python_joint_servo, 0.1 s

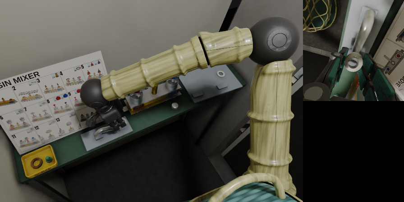R joints 136 9 65 112 -54 -76 -17, 540 110 74, 5 -24 -97, 98 19 0, 33. Torso joints 464. Base. Camera 147 155 832, 50 -22 -84, -29 -95 8
arm.servo_j([2.372, 0.152, 1.126, 1.952, -0.940, -1.333, -0.299])
arm.gripper.move(0.033)
torso.move(0.464)
base.move(0.000, 0.000, 0.000)

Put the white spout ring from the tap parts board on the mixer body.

arm.servo_j([2.349, 0.261, 1.153, 1.989, -0.929, -1.245, -0.332])
